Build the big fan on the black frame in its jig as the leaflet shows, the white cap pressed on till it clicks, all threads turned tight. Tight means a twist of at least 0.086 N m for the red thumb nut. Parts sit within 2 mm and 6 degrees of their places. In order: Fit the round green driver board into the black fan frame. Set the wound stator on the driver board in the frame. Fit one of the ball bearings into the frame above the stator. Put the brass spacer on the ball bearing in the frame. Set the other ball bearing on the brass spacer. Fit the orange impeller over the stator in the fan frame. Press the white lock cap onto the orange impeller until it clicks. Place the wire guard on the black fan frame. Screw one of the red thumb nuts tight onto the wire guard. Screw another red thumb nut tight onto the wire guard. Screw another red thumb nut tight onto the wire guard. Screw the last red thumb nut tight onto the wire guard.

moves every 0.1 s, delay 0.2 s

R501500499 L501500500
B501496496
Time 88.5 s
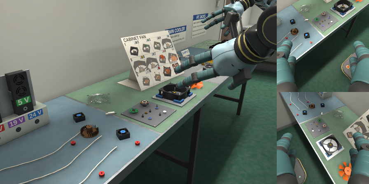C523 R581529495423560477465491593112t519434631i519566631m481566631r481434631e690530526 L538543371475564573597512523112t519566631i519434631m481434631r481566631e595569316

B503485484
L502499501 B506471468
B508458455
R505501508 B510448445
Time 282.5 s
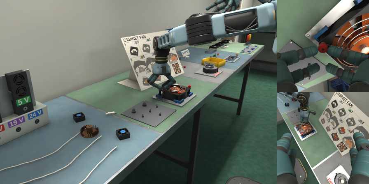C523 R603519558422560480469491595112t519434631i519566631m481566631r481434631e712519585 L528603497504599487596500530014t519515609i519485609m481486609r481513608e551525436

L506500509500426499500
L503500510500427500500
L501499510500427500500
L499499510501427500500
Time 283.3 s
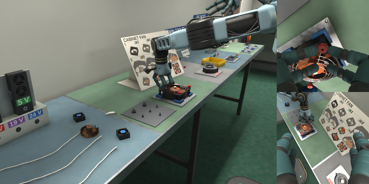C523 R603519558422560480469491595112t519434631i519566631m481566631r481434631e712519585 L531603504512599507453499588014t519515609i519485609m481485609r481515608e551528432

L490500502500427500500
L489500499501427500500
L489499498501427500500
L490499495500426500500r500500501
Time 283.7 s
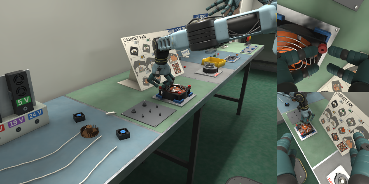C523 R603519558422560480469491595112t519434631i519566631m481566631r481434631e712520585 L527603507503599514402500519014t519515609i519485609m481485609r481515608e551528430

L492499493500426499500i500500501
L493500491500426499500
L495500490500431500500
L497500492500451500500
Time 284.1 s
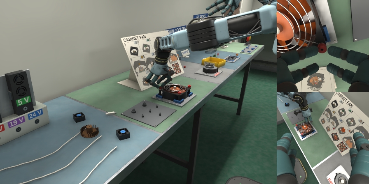C523 R603519558422560480469491595112t519434631i519566631m481566631r481434631e712520585 L523603505491599511423500436014t519515609i519485609m481485609r481515609e551528429

hold
L500500498500491500500
hold
L501499499
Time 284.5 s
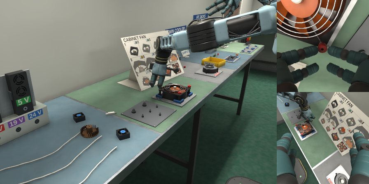C523 R603519558422560480469491595112t519434631i519566631m481566631r481434631e712520585 L522603503487599504476500403014t519515609i519485609m481485609r481515609e551529430

hold
hold
Lt500495501i500505500m500505501r500495500
L500500499500499500500
L500500499500498500500t500495500i500500499m500505500r500495499
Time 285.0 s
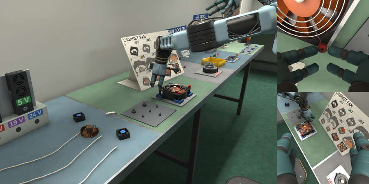C523 R603519558422560480469491595112t519434631i519566631m481566631r481434631e712520585 L522603503487599503478500402014t519515609i519485610m481485609r481515609e551529430

Lt500501499i500499499m500505499r500495499
L501500499501498500500m500505500r500495500
L501500500501502501500m500505500r500495500
L502500502500522501500t500498499i500502499m500501499r500499499e499496499
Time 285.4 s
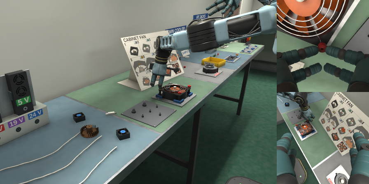C523 R603519558422560480469491595112t519434631i519566631m481566631r481434631e712520585 L522603503487599503480500402010t519512609i519485609m481492609r481509609e551529430

L503500506500546501500t500496498i500505497m500502497r500498497
L506499507500563500500
L508499508500570500500
L509500506500572500500t500498500i500503499
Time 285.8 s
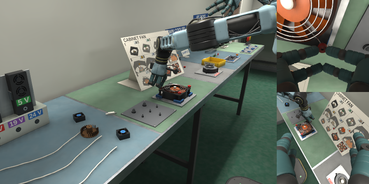C523 R603519558422560480469491595112t519434631i519566631m481566631r481434631e712520585 L522603504488599507450500413008t519511608i519487608m481493608r481507608e551528430

L510500505500573501500i500503499m500503498r500497498
L511500502500573501500t500497499
L512501500501572501500i500505497m500504497r500496497
L512501498500572500500
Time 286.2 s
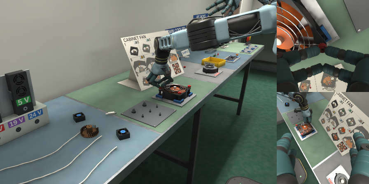C523 R603519558422560480469491595112t519434631i519566631m481566631r481434631e712520585 L526603507498599514402500482006t519510608i519488608m481494608r481506608e551528429

L511501495500572500500t500496498i500506497m500505497r500495497
L510501493500573500500
L509501491500573500500t500495497i500507496m500506496r500494496
L506501490500572500500
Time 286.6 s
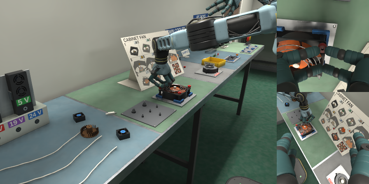C523 R603519558422560480469491595112t519434631i519566631m481566631r481434631e712520585 L529603506508599511422500563006t519510608i519488608m481494607r481506607e551528430

L504501489500572500500t500494496i500509495m500507495r500493495e500496511
L502501488500572500500
L500501488500572500500
L497501488500572500500
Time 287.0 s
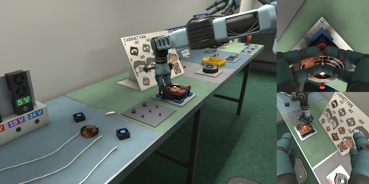C523 R603519558422560480469491595112t519434631i519566631m481566631r481434631e712520585 L531603502513599501498499600006t519510608i519488608m481494607r481506607e551527433

L495501489499573500500
L493501491499573500500
L491501492499573500500
L490501495500572500500
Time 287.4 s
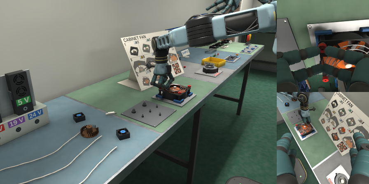C523 R603519558422560480469491595112t519434631i519566631m481566631r481434631e712519585 L530603499509599490575500566006t519510608i519488608m481494607r481505607e551526435

L489501497500572501500
L489500499500572501500
L489500502499572501500
L490500504499572501500
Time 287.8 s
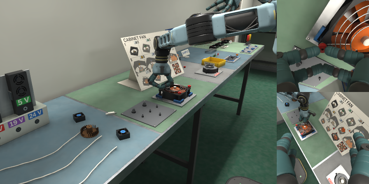C523 R603519558422560480469491595112t519434631i519566631m481566631r481434631e712519585 L526603497498599488599500486006t519510608i519488608m481494607r481505607e551525435

L492500505499568501500
L495501504500548500500
L497501502500526500500
hold
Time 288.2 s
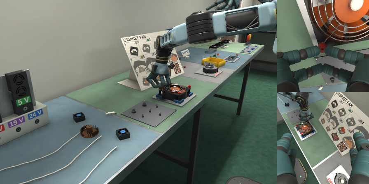C523 R603519558422560480469491595112t519434631i519566631m481566631r481434631e712519585 L523603499488599493556500417006t519510608i519488608m481494607r481505607e550523434

hold
hold
L500501498500498500500t500495497i500507496m500505496r500495496
Lt500498499i500502499m500502499r500498499
L500501498500497500500t500501500i500499500m500499500r500501500
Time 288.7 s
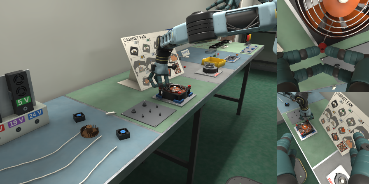C523 R603519558422560480469491595112t519434631i519566631m481566631r481434631e712520585 L523603500488599495543500410006t519510608i519488608m481494607r481505607e550523433

L500501498500493500500t500504500i500497500m500497500r500503500
L502501496500474500500t500505500i500495500m500496499r500504499
L505500493500452500500
L509499493500436500500i500498500m500498500r500502500e501501507
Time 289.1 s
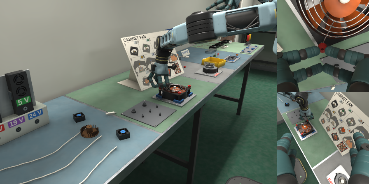C523 R603519558422560480469491595112t519434631i519566631m481566631r481434631e712520585 L522603500488599494546500411007t519511608i519488608m481493608r481507608e550523433

L511499494500430500500i500501500m500495501r500505501
L512499496500429500500t500500501i500502501
L512499498500429500500i500501501
L511499500500429499500m500498501r500502501
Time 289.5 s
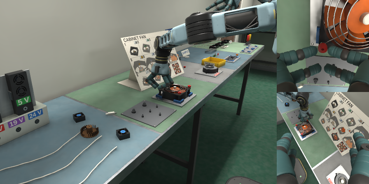C523 R603519558422560480469491595112t519434631i519566631m481566631r481434631e712519585 L525603498494599488591500458015t519515608i519484608m481489607r481511607e551524435

L510500502500429499500
L510500505500429499500r500501501
L509500507500429500500
L507500508500429500500
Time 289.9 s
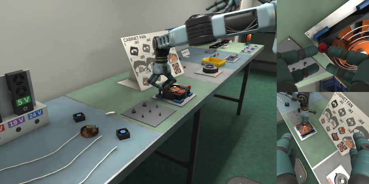C523 R603519558422560480469491595112t519434631i519566631m481566631r481434631e712519585 L529603498506599488591500541014t519515609i519485609m481486609r481514608e551526435

L505499509500429500500
L502499509500428499500e500501494
L500499510500428499500e500500494
L498499510500429499500e500500494
